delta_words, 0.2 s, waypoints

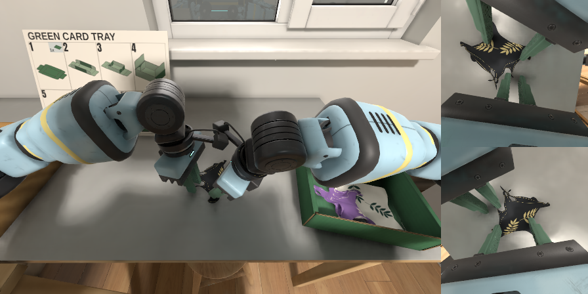R 2 356 224, -38 89 24, 52 0 85, 58. L -65 352 220, 13 99 -7, -34 -2 -94, 18. Base. Head 0 46. Camera 1153, 0 72 70, 100 0 0

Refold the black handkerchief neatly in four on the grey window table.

R down 12 near 1 tipnear 2 close 1 L right 1 down 6 away 2 B500500500
